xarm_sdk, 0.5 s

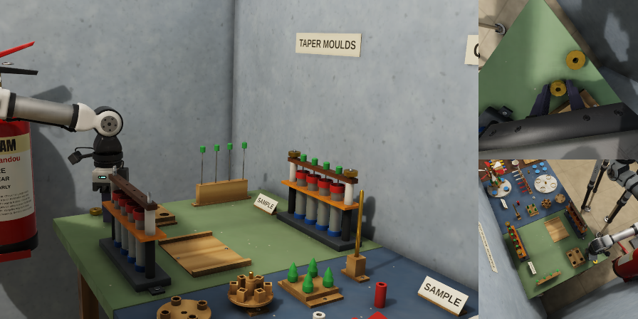R 727 121 816, 1 0 -100, 88 48 0, 31. Base. Camera -181 -710 1237, 86 46 -23, 48 -88 3
arm.set_servo_cartesian([726.8, 120.8, 816.0, 179.8, 0.2, 118.4])
arm.set_gripper_position(241)
base.move(0.0, 0.0, 0.0)

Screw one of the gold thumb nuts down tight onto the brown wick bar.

arm.set_servo_cartesian([726.8, 120.8, 844.0, 179.8, 0.2, 118.9])
arm.set_gripper_position(136)
